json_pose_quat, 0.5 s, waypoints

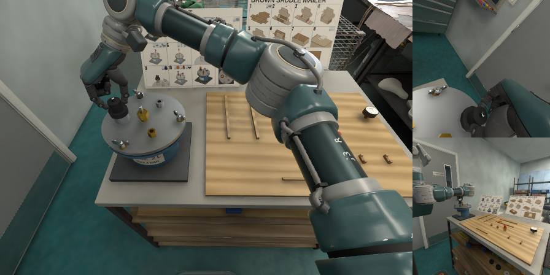R 498 233 216, 0 0 -100, -45 89 0, 17, tips 15 23 124, 15 68 126, 7 44 74, -10 40 66, -21 39 59. Base. Head 0 52. Camera 130 0 540, 62 0 -79, 0 -100 0
{"arm": {"position": [0.498, 0.233, 0.216], "rotation": [0.001, 0.230, -0.973, -0.002], "gripper": 0.017, "thumb": [0.015, 0.023, 0.124], "index": [0.015, 0.068, 0.126], "middle": [0.007, 0.044, 0.074], "ring": [-0.010, 0.040, 0.066], "little": [-0.021, 0.039, 0.059]}, "base": [0.000, 0.000, 0.000], "head": [0.000, 0.901]}

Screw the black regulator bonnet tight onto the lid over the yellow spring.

{"arm": {"position": [0.499, 0.233, 0.217], "rotation": [0.000, -0.112, -0.994, 0.001], "gripper": 0.000, "thumb": [0.017, 0.050, 0.116], "index": [0.019, 0.042, 0.116], "middle": [0.007, 0.044, 0.069], "ring": [-0.010, 0.040, 0.061], "little": [-0.020, 0.040, 0.056]}, "base": [0.000, 0.000, 0.001]}
